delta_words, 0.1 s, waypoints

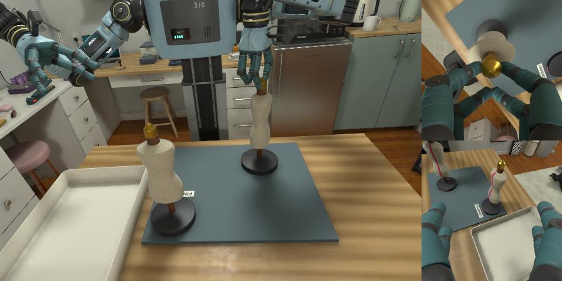R -351 165 552, 74 52 -43, -43 -13 -89, 112, tips 19 -66 131, 19 66 131, -19 66 131, -19 -66 131. L 95 237 605, 0 100 0, -54 0 -84, 19, tips 19 17 131, 19 -18 131, -19 -6 127, -19 6 127. Base. Camera 1322, -5 56 82, 100 9 0

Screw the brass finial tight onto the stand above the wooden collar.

R right 0 tipaway 0 L right 4 away 4 cw 17 close 14t499500500i500499500m500500501r500500501 B500500500
